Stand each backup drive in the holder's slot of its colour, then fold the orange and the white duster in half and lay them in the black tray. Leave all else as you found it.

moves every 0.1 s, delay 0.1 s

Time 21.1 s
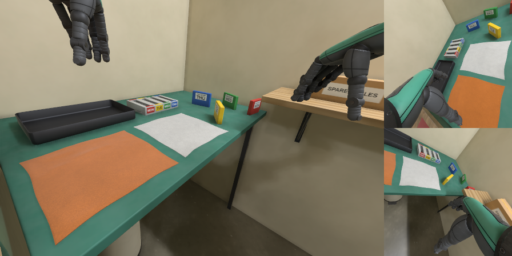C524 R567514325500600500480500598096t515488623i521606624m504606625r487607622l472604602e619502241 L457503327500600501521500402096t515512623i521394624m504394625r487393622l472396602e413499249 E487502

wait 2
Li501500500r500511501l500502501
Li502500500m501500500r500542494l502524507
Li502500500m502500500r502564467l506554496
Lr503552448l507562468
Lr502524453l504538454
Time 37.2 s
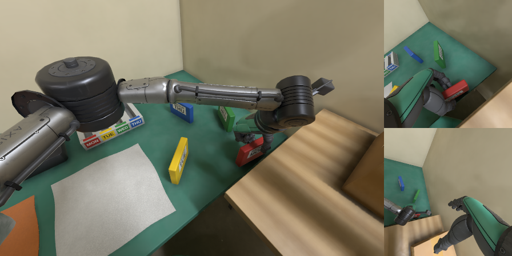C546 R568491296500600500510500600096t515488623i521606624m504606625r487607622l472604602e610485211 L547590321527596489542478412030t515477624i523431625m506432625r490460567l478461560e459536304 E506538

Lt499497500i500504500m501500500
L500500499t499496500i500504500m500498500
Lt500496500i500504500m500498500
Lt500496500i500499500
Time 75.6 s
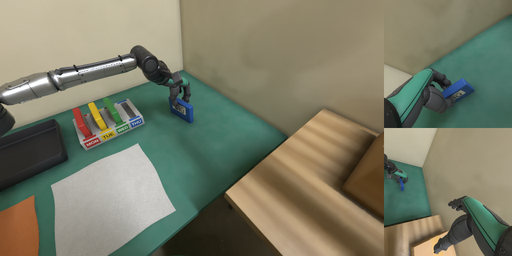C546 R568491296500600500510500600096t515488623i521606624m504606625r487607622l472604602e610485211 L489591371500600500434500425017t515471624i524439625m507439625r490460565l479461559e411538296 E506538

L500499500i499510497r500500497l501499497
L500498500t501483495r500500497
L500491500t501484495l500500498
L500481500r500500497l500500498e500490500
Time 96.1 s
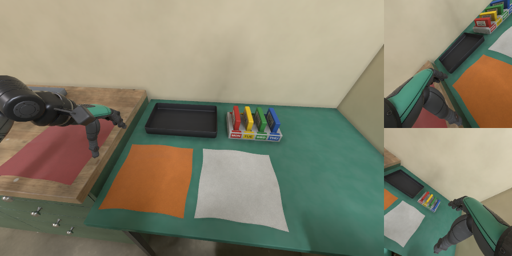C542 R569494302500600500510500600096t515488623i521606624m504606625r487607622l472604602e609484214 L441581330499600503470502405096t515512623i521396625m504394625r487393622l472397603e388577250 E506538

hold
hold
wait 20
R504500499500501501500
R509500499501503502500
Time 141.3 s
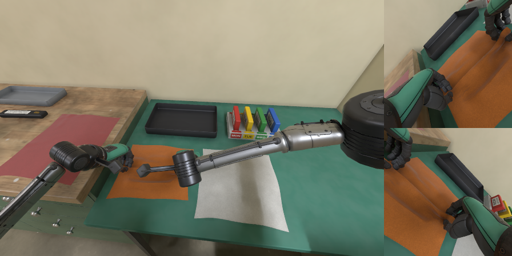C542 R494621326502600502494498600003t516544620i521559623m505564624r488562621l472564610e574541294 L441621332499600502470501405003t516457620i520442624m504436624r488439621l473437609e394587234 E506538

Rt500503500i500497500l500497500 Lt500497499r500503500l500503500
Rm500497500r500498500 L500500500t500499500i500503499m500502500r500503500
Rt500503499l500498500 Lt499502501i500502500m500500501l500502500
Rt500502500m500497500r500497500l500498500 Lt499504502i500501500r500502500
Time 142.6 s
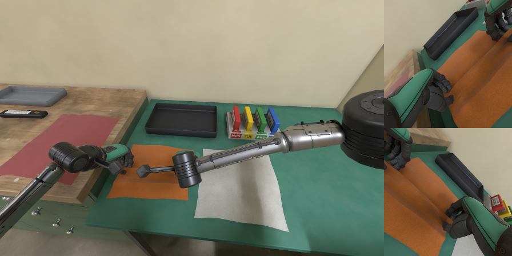C542 R494621326502600502494498600006t515538623i521559624m504559624r488556621l472558610e574541294 L441621331499600501470501405013t515466624i521438625m504439625r488438621l472436609e394587234 E506538

Rt500500501m500500501 Lt500501500i500501500m500501500r500501500l500502500
R500501499t500504499i500498500m500498500 L500502499t501494499i500503500r500505500l500506500
R500502498t501509497i500496498m500497499 L500502498t501488496i500506498m500503499
R500502497t501512496i499493498m500496499r500499500l500499500 L499502497t502483494i499509497m500504498
R499502496m500496499 L499503497r500502500
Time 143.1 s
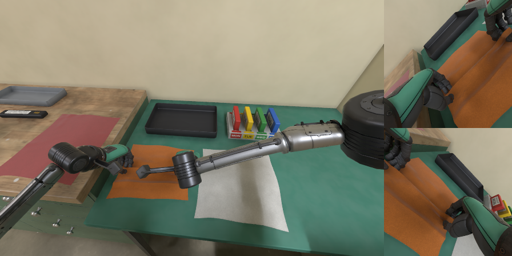C542 R493621325502600502494498600000t516543622i521558624m504559624r488555621l472558610e574541294 L441621330499600502470501405001t516457621i521441624m504441624r488443621l472441609e394587233 E506538

Rt501508497 L499501497t501493498m500503499
R500502496t501509497i500493498r500499500l500499500e497497501 L499501497
R500502496m500496499e497497501 L499501497
R500502496i500491497e499501500 L499501497t501494498i500507498m500501500r500501500l500501500
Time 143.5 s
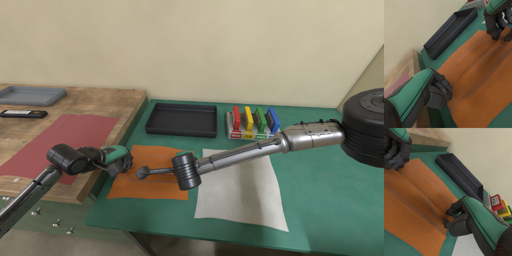C542 R493621324502600502494498600000t516545622i521559625m504558625r488554621l472556610e573539294 L441621330499600502470501405000t516454621i520441624m504443624r488444621l472442609e394586232 E506538

Rr500499500l500499500 Lm500502500
Rt501509496m500495498 Lr500501500
Lr500501500l500501500
Lt500494498i500508498
hold
Lm500502499r500501500l500501500
Lt500493497i499508497
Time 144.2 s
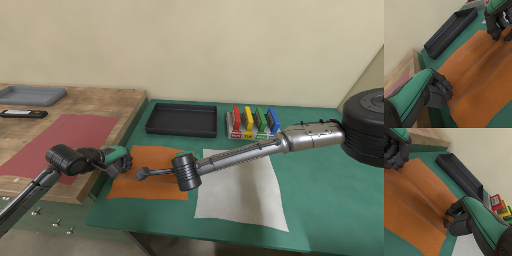C542 R493621324502600502494498600000t516544622i521559625m504558625r488553621l472555610e573540294 L440621329499600502470501404000t516454621i521441625m504444624r488446621l472444609e394586232 E506538

Lr500501500l501501500
hold
R500501497 L500500499
R500499497 L500499499t501493497
R500497498 L500497499
R500496500 L500495500
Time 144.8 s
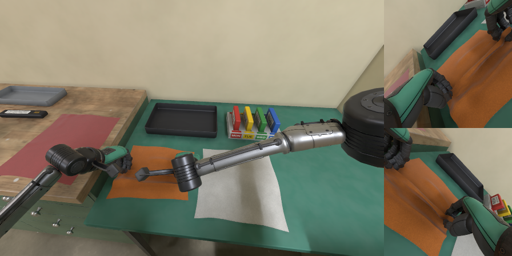C542 R493620323502600502494499600000t516544622i521559625m504557625r488553621l472555610e574540294 L441621329499600501470501405000t516454621i520441625m504444624r488446621l473444609e394586232 E506538

R500494501 L500494500
R500494501 L500494500
R500494500 L500494500
R500495500 L499494500
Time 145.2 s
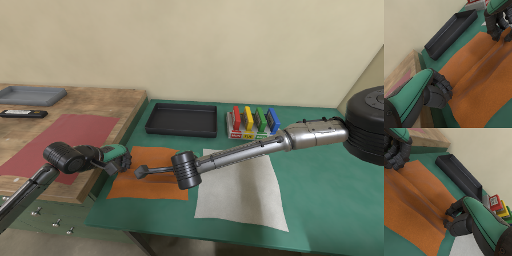C542 R493618323502600502494499600000t516544622i521559625m504557625r488553621l472555610e574539294 L441619329499600501470501405000t516454621i520441625m504444624r488446621l473444609e393586232 E506538

R500496500
hold
hold
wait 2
L501500501i500508498
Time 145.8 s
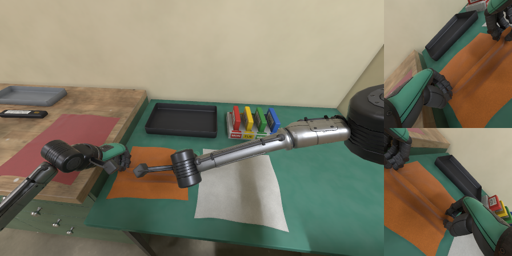C542 R493617323502600502494499600000t516544622i521559625m504557625r488553621l472555610e574538294 L440617329499600501470501405000t516454621i520441625m504444624r488446621l473444609e393585232 E506538

L501499502t500499500i500504499m500499500r500497500l499497500
L501499502t499510502i500498500m500494501r500492500l500494500
L500500502t499516503i500494500m500491501r500492500l499490500
L500501502t499517503i500493501r500491500l500491500
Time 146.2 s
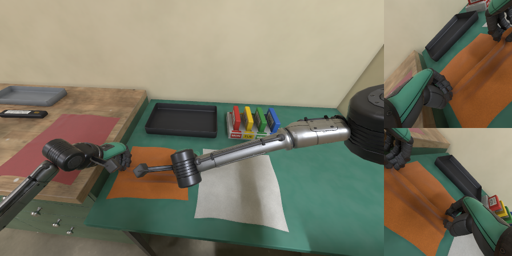C542 R493617323502600502494499600000t516544622i521559625m504557625r488553621l472555610e574538294 L441617330499600501470501404008t515462623i521440625m504439625r488440621l472439609e393586233 E506538

L501501502t500510502
L501503502i500498500
L501504501
L500505500
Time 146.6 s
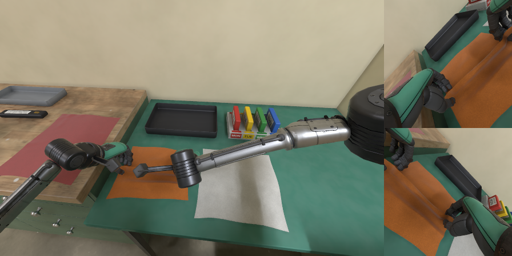C542 R493617323502600502494499600000t516544622i521559625m504557625r488553621l472555610e574538294 L441618331499600501470501405022t515472625i521435625m504435625r488435621l472433609e394586234 E506538

L500506500
L500506500t500499499
L500505500
L500503500
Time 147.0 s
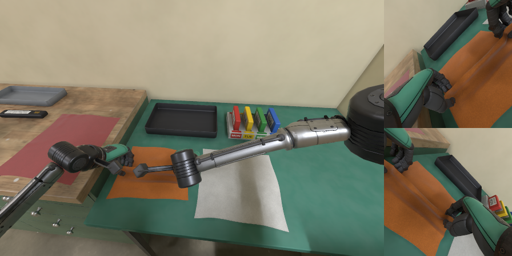C542 R493617323502600502494499600000t516544622i521559625m504557625r488553621l472555610e574538294 L441621331499600501470501405021t515471625i521435625m504435625r488434621l472433609e394586234 E506538

hold
Lr500502500l500502500
Lt500495499i500502500m500501500r500505500l500505500
Lt501490498i500504499m500502500
L500501499t501484496i500507498m500503499
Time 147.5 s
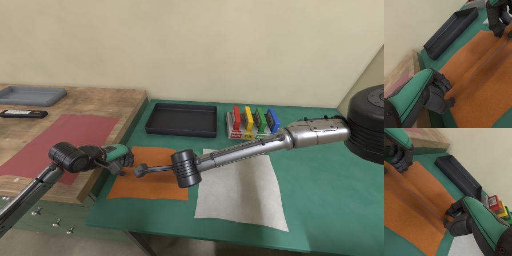C542 R493617323502600502494499600000t516544622i521559625m504557625r488553621l472555610e574538294 L441621331499600501470501404020t515470624i521435625m504436625r488438621l472436609e394587234 E506538

L500501498t501486496i500508498m500504499r500502500
L500501497l500501500
Lt501495498i500504499m500504499r500502500l500502500
L499500498r500502500
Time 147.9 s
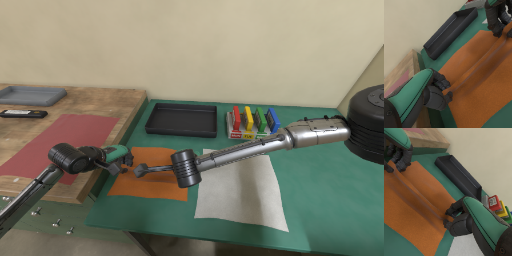C542 R493617323502600502494499600000t516544622i521559625m504557625r488553621l472555610e574538294 L441621330499600502470501405002t516457620i521441624m504439624r488440621l472438609e394586233 E506538

L499500498t500496499i500504499l500502500
L500500498m500502500
L500500498t500495499r500501500
L500500498i500505499m500502500r500502500l501501500
